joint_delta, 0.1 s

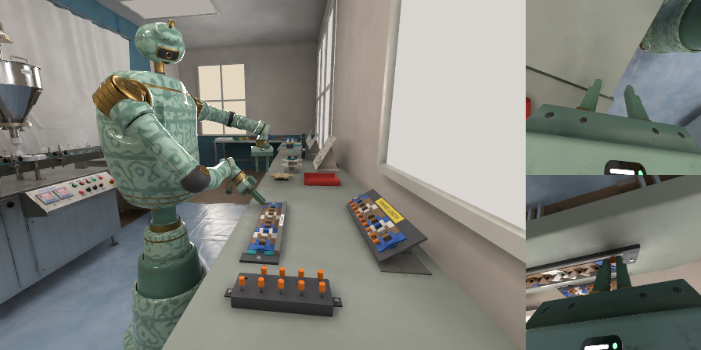R joints 42 -2 -88 88 29 -110 124, 409 87 29, 71 -1 -71, 1 100 0, 11. L joints 68 71 -80 117 105 -97 -1, 376 340 119, 0 0 -100, -98 -21 0, 42. Torso joints 405. Base. Camera 555 -914 365, -14 97 -21, 99 14 -2

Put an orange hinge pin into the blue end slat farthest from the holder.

R503501500496499505498489 L500499500498501500499500 B500500500
